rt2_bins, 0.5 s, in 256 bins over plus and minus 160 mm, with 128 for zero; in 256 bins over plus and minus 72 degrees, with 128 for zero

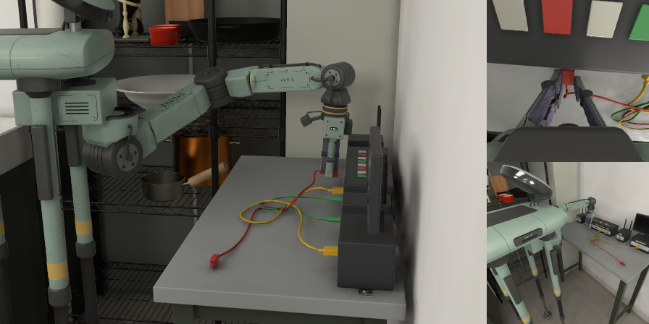R 771 79 933, -6 4 -100, -12 -99 -3, 20. Base. Camera 538 -1602 1426, 1 96 -27, 100 -1 -1

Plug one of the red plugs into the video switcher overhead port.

0 129 127 128 128 128 128 255 128 128 128
